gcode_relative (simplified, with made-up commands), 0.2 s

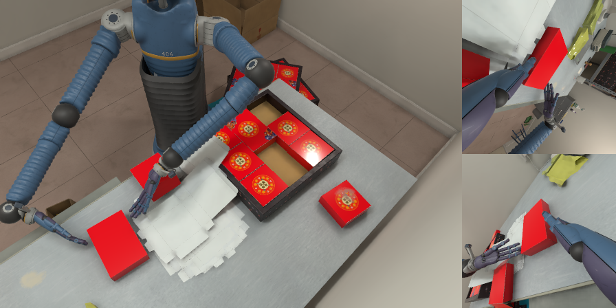R 964 -239 852, -55 83 -5, 76 48 -44, 31, tips 62 120 84, 27 160 111, 4 172 118, -18 162 112. L 911 -42 916, 55 -79 28, -39 6 92, 31, tips 62 -120 84, 27 -160 111, 4 -172 117, -18 -163 112. Camera 1461 357 2063, -56 0 -83, -5 100 3

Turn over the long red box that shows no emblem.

T1 G91 G1 X-6.3 Y7.7 Z-10.0 A0.0 B0.0 C0.0 S30.8
T2 G91 G1 X4.9 Y-7.0 Z-9.4 A0.0 B0.0 C0.0 S31.4
